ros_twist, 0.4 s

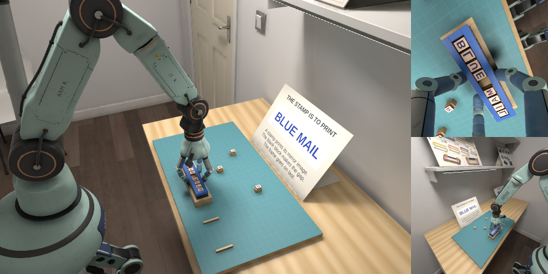R 373 -8 67, -2 -7 -100, -51 86 -5, 45, tips 0 -29 145, 31 17 146, -24 12 145. Base. Camera 169 -698 755, 26 76 -60, 94 -35 -3

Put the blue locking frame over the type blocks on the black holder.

twist: {linear: {x: 0.000, y: 0.000, z: 0.000}, angular: {x: 0.00, y: 0.00, z: 0.00}}
gripper: {position: 0.042}
thumb: {thumb_x: 0.000, thumb_y: -0.007, thumb_z: 0.001}
index: {index_x: 0.018, index_y: 0.013, index_z: 0.005}
middle: {middle_x: -0.008, middle_y: -0.001, middle_z: 0.002}
cmd_vel: {linear: {x: 0.000, y: 0.000}, angular: {z: 0.000}}
